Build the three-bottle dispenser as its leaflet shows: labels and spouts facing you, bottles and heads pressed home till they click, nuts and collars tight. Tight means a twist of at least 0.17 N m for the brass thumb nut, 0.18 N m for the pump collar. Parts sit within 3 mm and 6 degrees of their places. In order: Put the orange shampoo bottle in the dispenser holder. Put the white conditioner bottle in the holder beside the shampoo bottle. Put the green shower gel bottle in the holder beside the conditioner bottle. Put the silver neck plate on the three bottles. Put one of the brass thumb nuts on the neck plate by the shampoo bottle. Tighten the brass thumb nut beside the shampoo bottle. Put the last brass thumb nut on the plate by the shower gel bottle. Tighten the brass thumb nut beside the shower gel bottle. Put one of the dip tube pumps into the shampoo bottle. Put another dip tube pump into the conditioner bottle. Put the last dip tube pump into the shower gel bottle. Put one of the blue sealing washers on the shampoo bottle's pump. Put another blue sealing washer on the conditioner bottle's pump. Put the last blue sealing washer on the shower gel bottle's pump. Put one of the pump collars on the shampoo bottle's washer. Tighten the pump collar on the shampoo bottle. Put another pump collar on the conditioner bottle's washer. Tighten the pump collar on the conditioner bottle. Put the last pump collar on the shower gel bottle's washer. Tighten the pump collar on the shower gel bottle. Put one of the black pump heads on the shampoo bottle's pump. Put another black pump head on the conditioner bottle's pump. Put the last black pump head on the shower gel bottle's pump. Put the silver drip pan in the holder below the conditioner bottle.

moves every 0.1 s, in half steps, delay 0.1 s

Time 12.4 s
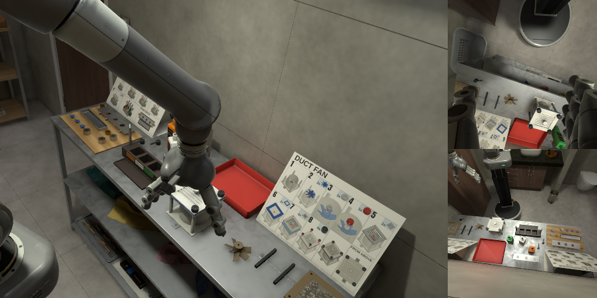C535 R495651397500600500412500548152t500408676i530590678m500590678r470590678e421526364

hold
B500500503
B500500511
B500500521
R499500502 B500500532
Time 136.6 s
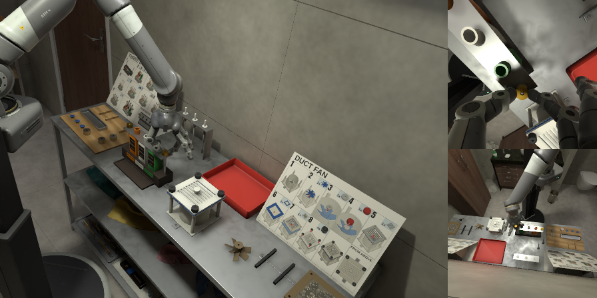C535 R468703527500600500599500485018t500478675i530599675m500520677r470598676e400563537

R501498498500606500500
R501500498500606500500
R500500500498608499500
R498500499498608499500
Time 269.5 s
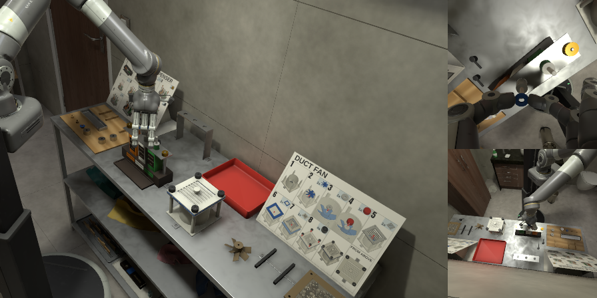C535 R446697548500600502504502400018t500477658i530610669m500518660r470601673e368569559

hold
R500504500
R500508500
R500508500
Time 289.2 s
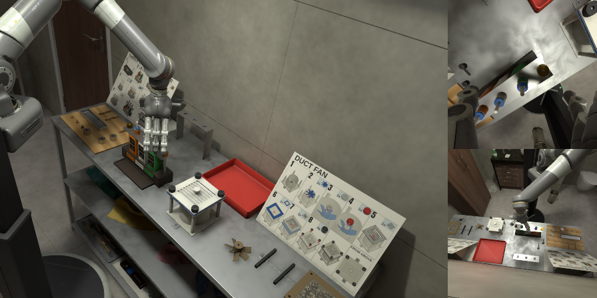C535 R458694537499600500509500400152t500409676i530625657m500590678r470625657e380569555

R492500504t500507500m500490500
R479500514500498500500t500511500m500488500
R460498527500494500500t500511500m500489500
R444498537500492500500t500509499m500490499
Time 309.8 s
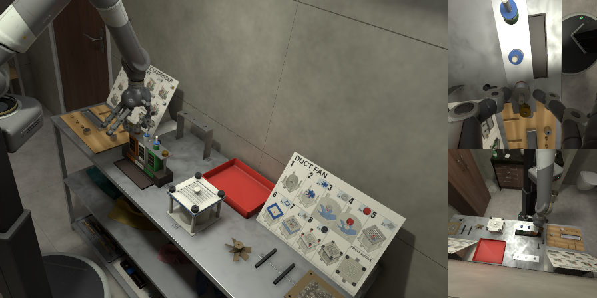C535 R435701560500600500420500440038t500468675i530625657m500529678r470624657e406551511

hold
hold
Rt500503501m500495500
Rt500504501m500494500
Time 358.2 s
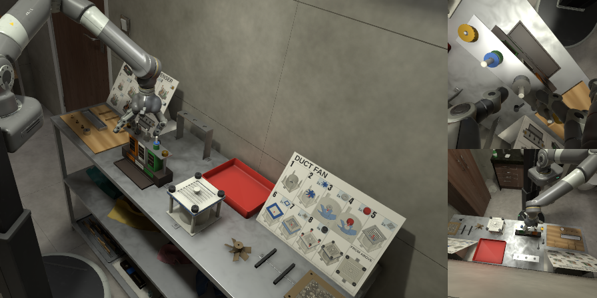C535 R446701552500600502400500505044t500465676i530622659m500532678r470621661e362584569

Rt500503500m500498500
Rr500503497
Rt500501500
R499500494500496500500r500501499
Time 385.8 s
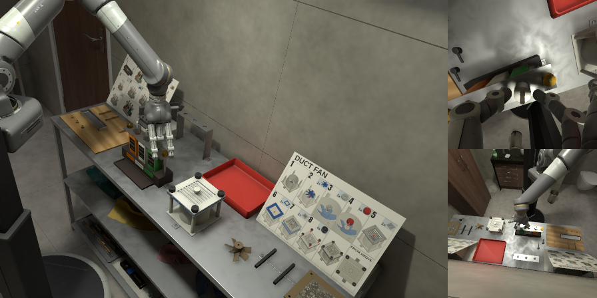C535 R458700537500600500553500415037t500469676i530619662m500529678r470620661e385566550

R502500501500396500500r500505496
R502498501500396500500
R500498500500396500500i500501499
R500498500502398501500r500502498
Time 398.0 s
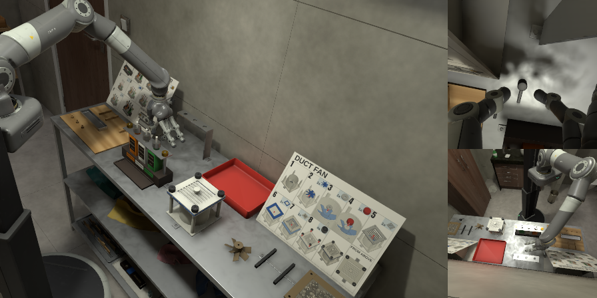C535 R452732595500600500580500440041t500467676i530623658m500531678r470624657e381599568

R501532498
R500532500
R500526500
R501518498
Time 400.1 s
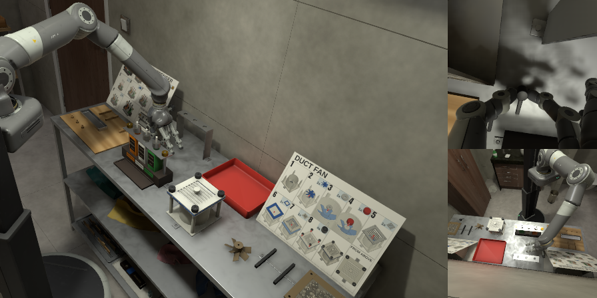C535 R452739595500600500580500439015t500479675i530611668m500518677r470612667e383604568

R500468500r500492505
R500466500i500494503r500492505
R500470500r500492505
R500480500499500502500i500496502r500492504
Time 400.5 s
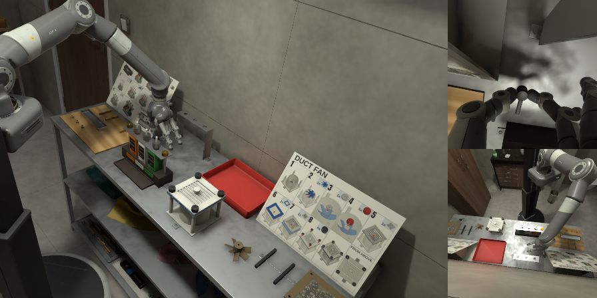C535 R452732595501600500580500439015t500479675i530603672m500518677r470602673e382599568

R500490500i500494503
hold
Ri500495502r500497501
Ri500496501
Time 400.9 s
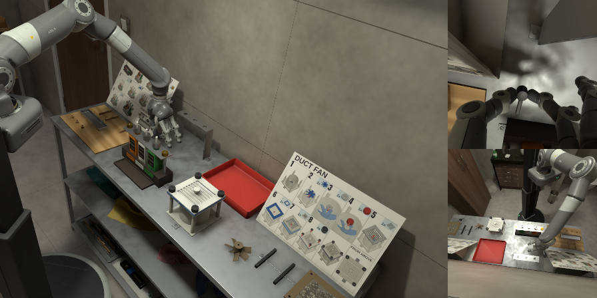C535 R452731595500600500579500439015t500479675i530598675m500518677r470596675e382598568

R497490495
R493474487
R489456478
R484438469
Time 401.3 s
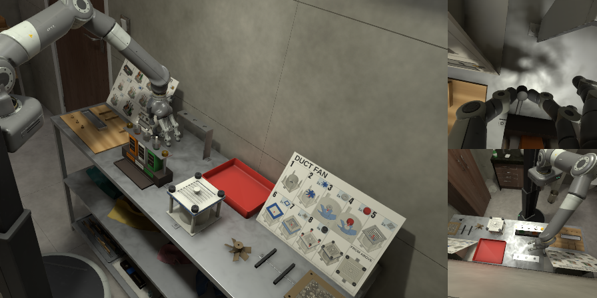C535 R451725593500600500580500439015t500479675i530595676m500518677r470595676e380592567

R482426462
R478420457499498502500
R475418454
R475420452497498500500
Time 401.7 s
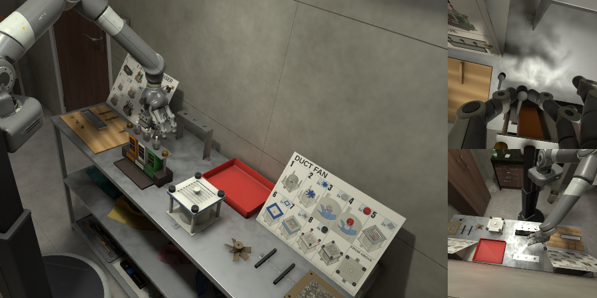C535 R446708583500600500580500440015t500479675i530595676m500518677r470595676e374575561

R474426446
R471430441497498500500
R469440437e466440463
R467456435e471450466
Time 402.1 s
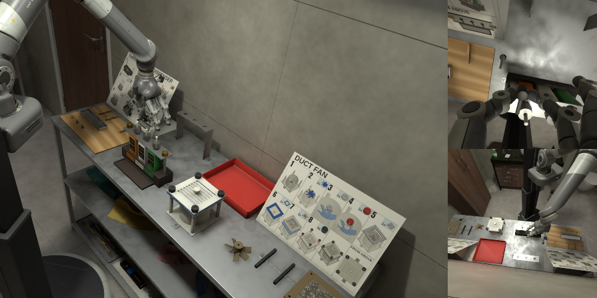C535 R440693571501600500581499441015t500479675i530595676m500518677r470595676e366559553

R471472443
R478486457
R487496472499498502500
R494500488
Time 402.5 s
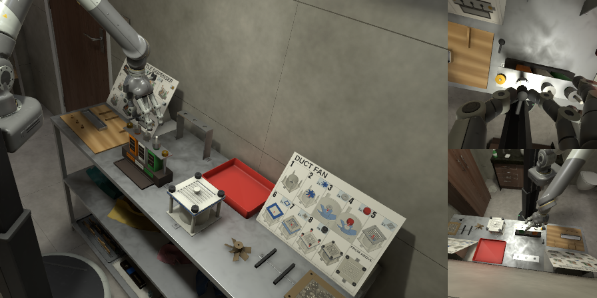C535 R435689561501600500581499442015t500479675i530595676m500518677r470595676e363552547

hold
R500500500497500500500
hold
hold
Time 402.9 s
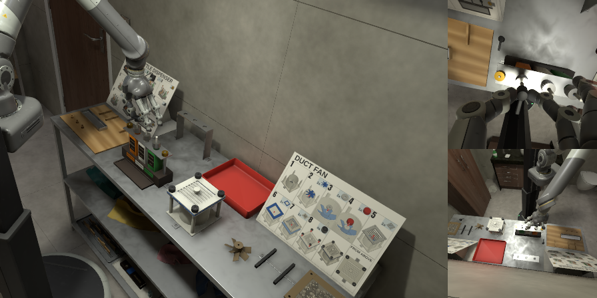C535 R435689560500600499581499442015t500479675i530595676m500518677r470595676e363553547

R500502500
R500504500
R500506500
R501506498
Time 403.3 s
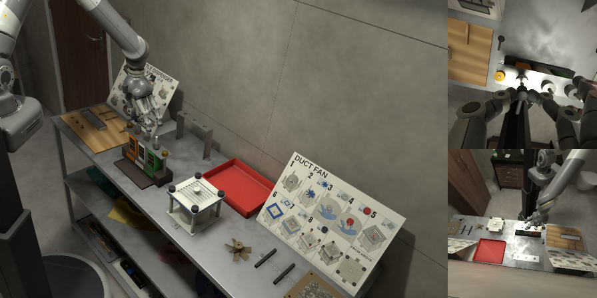C535 R435690560500600499581499442015t500479675i530595676m500518677r470595676e364553548

R501506498
R500506500502502501500
R500508500
R500508500500500500500
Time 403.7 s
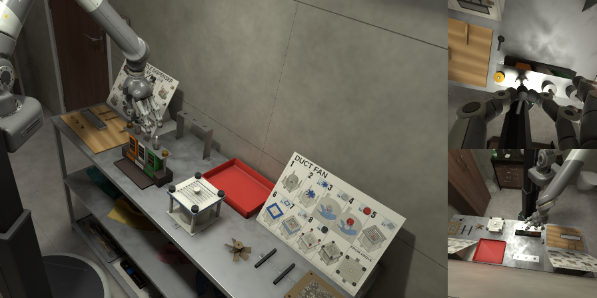C535 R435691560500600499581500441012t500480675i530595676m500516677r470595676e365554548

hold
R500504500
hold
hold
hold
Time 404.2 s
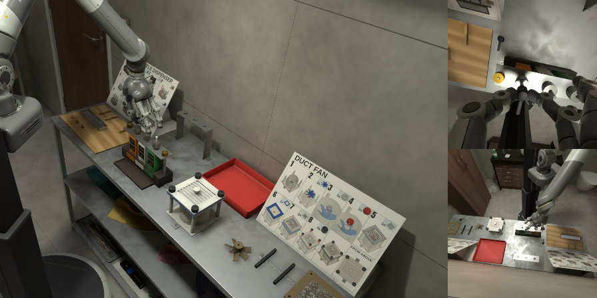C535 R435692560500600499581499441015t500479675i530595676m500517677r470595676e365554548

hold
R500506500
R500512500
R500516500
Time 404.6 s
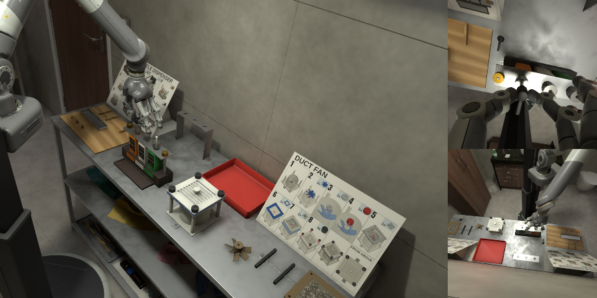C535 R435692560500600499581499441015t500479675i530595676m500517677r470595676e365554549

R498516499
R500514500
R498508499
R498506499
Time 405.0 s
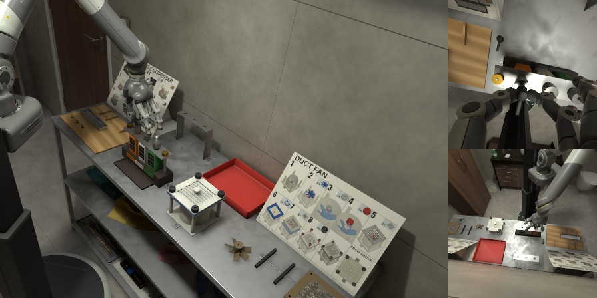C535 R435694560500600499581499441015t500479675i530595676m500517677r470595676e366555549

R500502500
R500500500
R500498500
hold
hold
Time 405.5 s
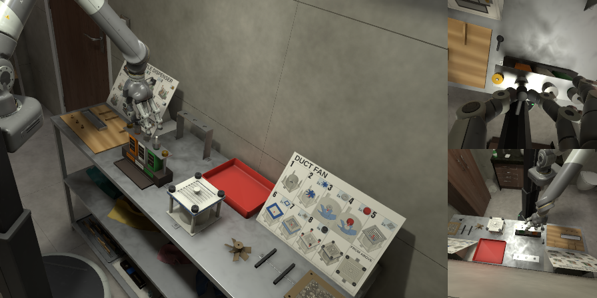C535 R435693560500600499581499441016t500478676i530595676m500518677r470595676e365555549

Rt500510497m500485495
Rt500503499m500495499
Rt500499500m500501500
Rt500498500m500502500
Rt500497500m500503500
Rt500496500m500504500
Rt500494500i500513493m500506500r500514493
Rt500496500i500520489r500517491
Rm500504501r500517490
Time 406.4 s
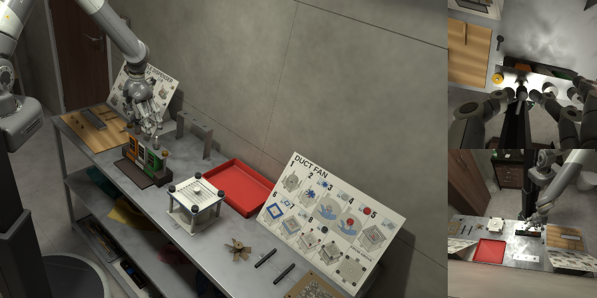C535 R435693560500600499581499441028t500473676i530601673m500524677r470601673e365555549

Rt500499500i500517489r500516489
Ri500511491r500514490
Ri500508493m500501500r500510492
Ri500503497
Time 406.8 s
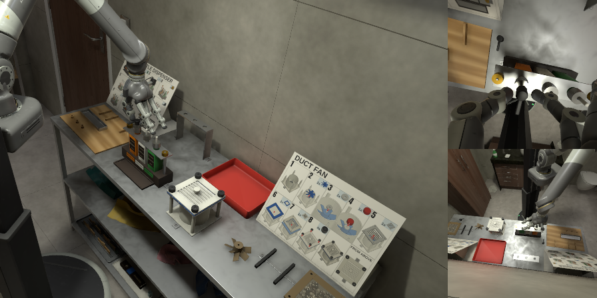C535 R435693560500600499581499441032t500471676i530620661m500526678r470623659e365555549

Ri500503497r500502498
Ri500503497r500504496
R500496500i500503497
R500476500i500503497r500505496
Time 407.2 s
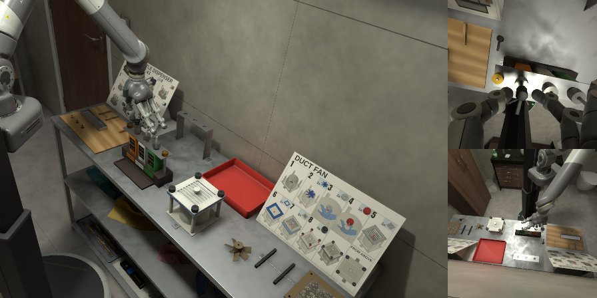C535 R435693560500600499581499441032t500471676i530618663m500527678r470621660e365555549

R498458506500498500500i500507494r500503497
R497462539500492500500r500503497
R497482572500486500500r500501499
R496526582499482502500i500503497
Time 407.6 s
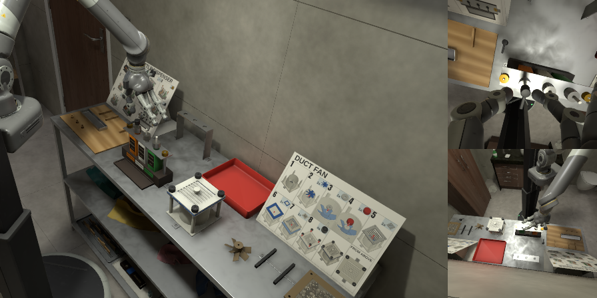C535 R434686568500600499584500446032t500471676i530624658m500527678r470625657e362553548

R497566574500480500500
R499592558500480500500
R499600546503480500500
R499602543503480500500
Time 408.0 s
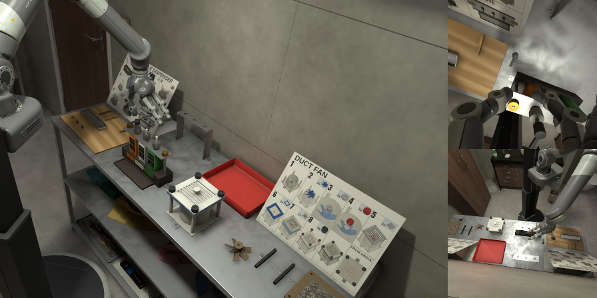C535 R434704582499600499592500460032t500471676i530624657m500527678r470625657e367567558

R500600541503480500500
R499598540503482500500
R498590537504484498500
R499570527504488498500e512554520
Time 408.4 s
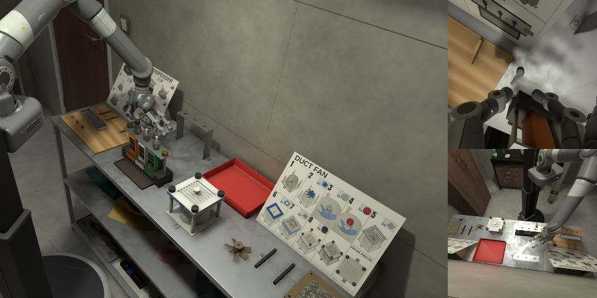C535 R434727592499600499597500474032t500471676i530625657m500527678r470625657e373582565

R499548517501490498500e506540515
R498524509
hold
hold
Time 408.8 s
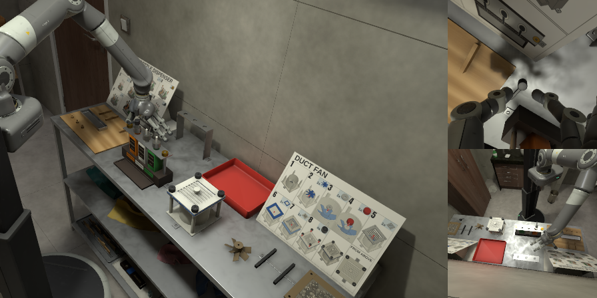C535 R434731594500600499597500477032t500471676i530625657m500527678r470625657e374588567

hold
R502514501
R502526501
R501532498
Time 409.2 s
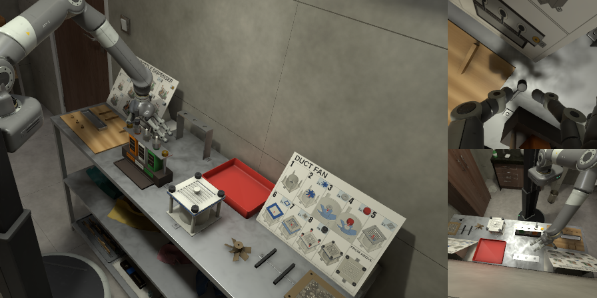C535 R434734594500600499597500477032t500471676i530625657m500527678r470625657e375590568

R501532498
R500526500
R500518500
R500508500
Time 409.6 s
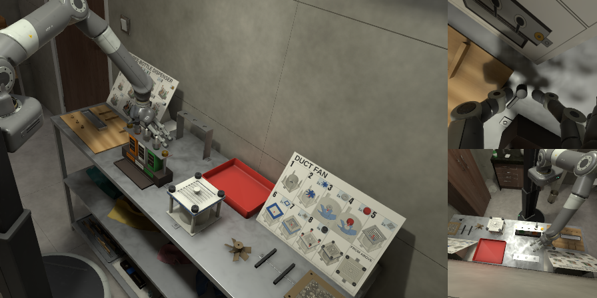C535 R434740594500600499597500477032t500471676i530625657m500527678r470625657e377594569

hold
R500500500
hold
Rt500504500m500496500
Rt500505500m500490500
Rt500505500m500494500
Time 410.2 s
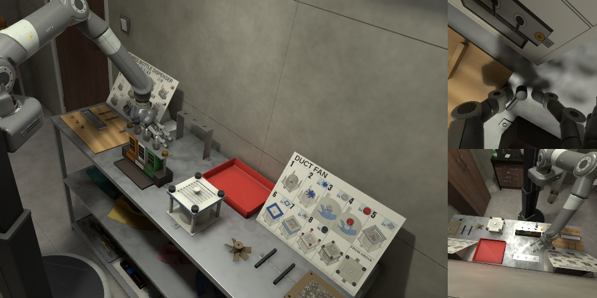C535 R434740594500600500597500477024t500474676i530625657m500522678r470625657e377594569

Rt500505500m500495500
Rt500505500m500496500
Rt500505500
Rt500504498i500498502m500493497r500498502
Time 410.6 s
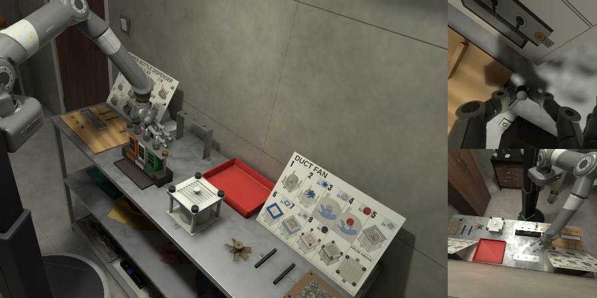C535 R434740594500600500597500477018t500478676i530625657m500519679r470625657e377594569

Rt500509496i500493506m500485493r500493506
Rt500512495m500480491
R500492500t500512495i500492506r500493506
R500482500t500512495i500492506m500480492r500492506
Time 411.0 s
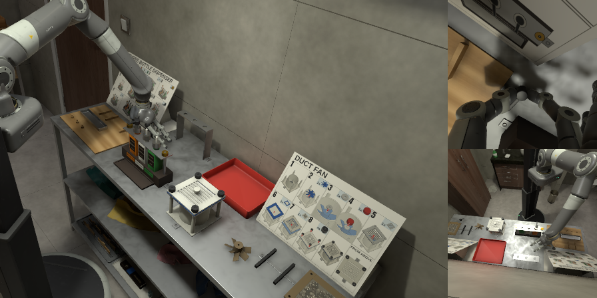C535 R434739594500600500597500477015t500479675i530617664m500518677r470618663e377594569

R500470500t500513495i500492506r500492506
R500464500i500492505m500479491r500492506
R500466500i500492505r500492505
R500474500i500492505
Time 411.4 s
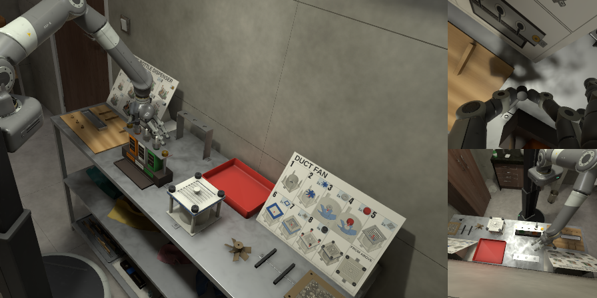C535 R434733594500600500597500477015t500479675i530608669m500518677r470609669e375589567

R498486499i500492505r500497502
Ri500492505r500496502
hold
hold
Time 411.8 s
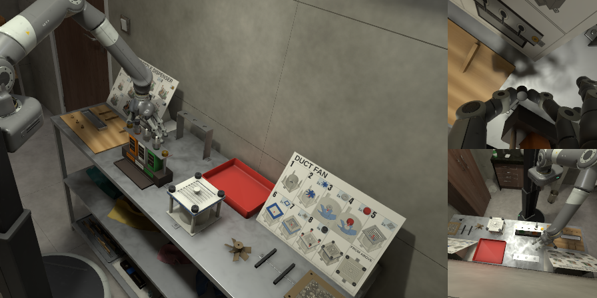C535 R434731594500600500597500477015t500479675i530599675m500518677r470603673e374587567

R503478500i500499500r500497502
R503454500r500496502
R500432500502498501500
R497418500i500498500r500499500
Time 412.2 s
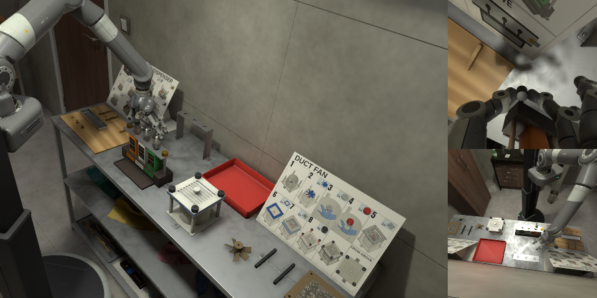C535 R434722594500600500597500478015t500479675i530598675m500518677r470599675e373581565

R500406497500496500500i500497501r500499500
R502400491
R504400485499496502500r500497501
R507404475
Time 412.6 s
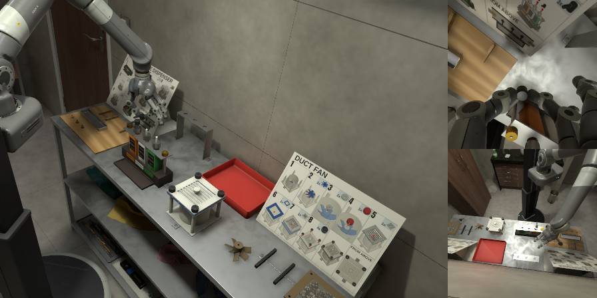C535 R434698591500600501598500481015t500479675i530595676m500518677r470596676e368566558

R513414459499496502500
R518428440499494502500e494450459
R524454422e504462463
R526482410497496500500e519470464
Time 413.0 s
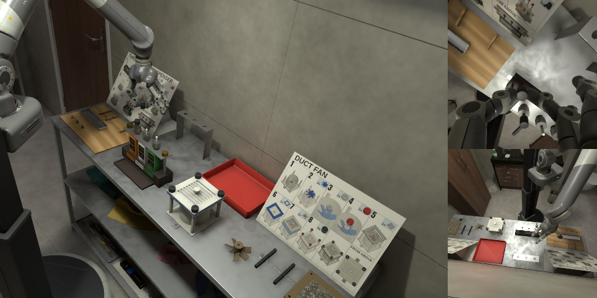C535 R438685579500600501599500483015t500479675i530595676m500518677r470595676e367555548

R528500404e529476467
R529508403499496502500e534482471
R525514408
R521516419499498502500
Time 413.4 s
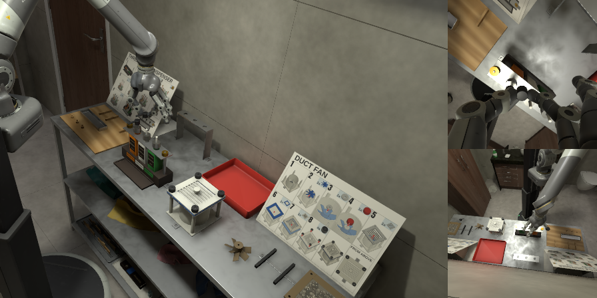C535 R444686558499600501599501486015t500479675i530595676m500518677r470595676e374550541

R516514441
R511512460
R505506478
hold
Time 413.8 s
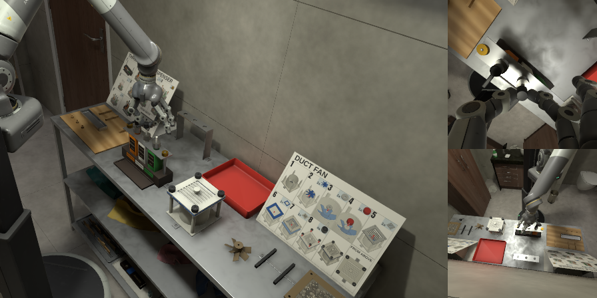C535 R446689549499600500599501487015t500479675i530595676m500518677r470595676e378550539

R500500500
hold
hold
R502502501498500499500
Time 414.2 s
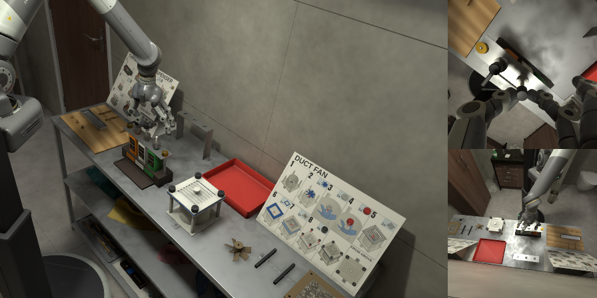C535 R446689549499600500599501487015t500479675i530595676m500518677r470595676e378550539

R500506500
R500508500
R500508500
R500506500
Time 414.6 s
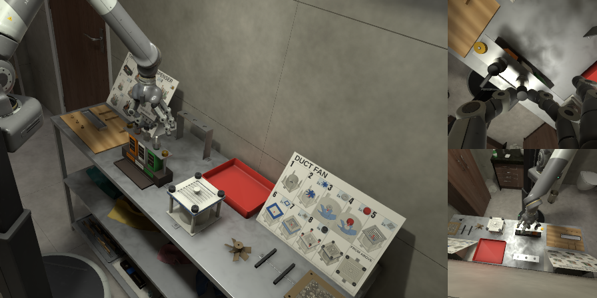C535 R447690549499600499599501487015t500479675i530595676m500518677r470595676e378551540

R500506500
R500506500
R500506500
hold
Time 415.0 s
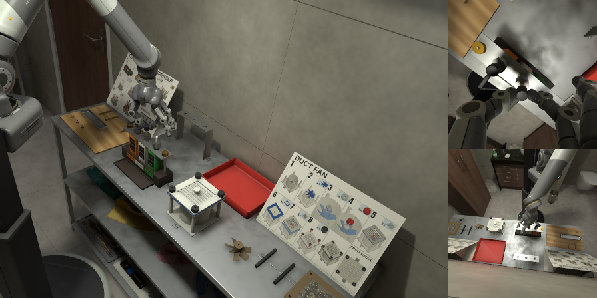C535 R447691549499600499599501487015t500479675i530595676m500517677r470595676e379551540

hold
R500510500
R500514500
R500516500
R500518500
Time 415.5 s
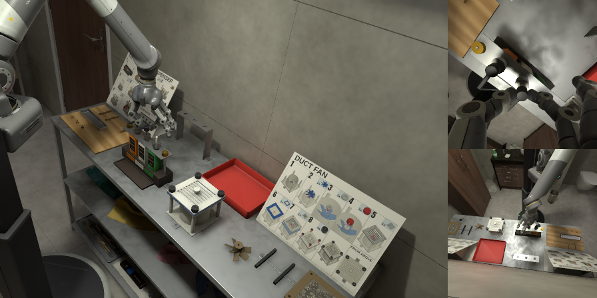C535 R447692549499600499599501487015t500479675i530595676m500517677r470595676e379552540

R500516500
R500512500
R500506500
R500504500
R500500500
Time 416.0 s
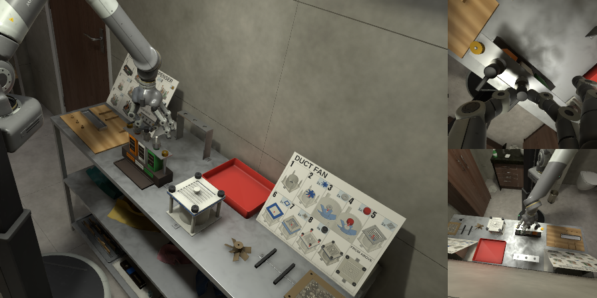C535 R447693549499600499599501487015t500479675i530595676m500517677r470595676e380552541

R500498500
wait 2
Rt500507498m500490497
Rt500501500m500499500
Rt500498500m500501500
Rt500497500m500502500
Rt500496499m500503499
Rt500494500i500508496m500507500r500508496
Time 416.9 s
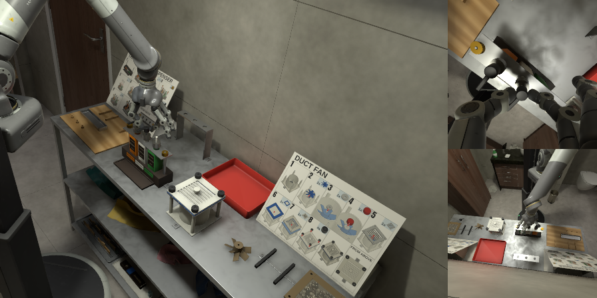C535 R447693549499600499599501487020t500476675i530595676m500520678r470595676e380552540

Ri500519490r500517491
Ri500520488r500517490
Ri500516489r500516489
Ri500511491r500514490
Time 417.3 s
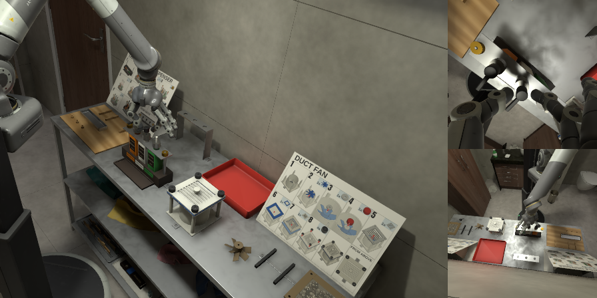C535 R447693549499600499599501487031t500471675i530614665m500526678r470613666e380552541

Ri500510492m500501500r500511491
hold
Rr500503497
hold
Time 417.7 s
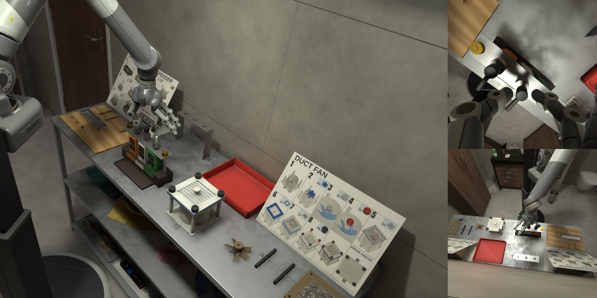C535 R447693549499600499599501487032t500471675i530624658m500527678r470623658e380552541

Rr500501499
R500488500
R500470500
R498450499
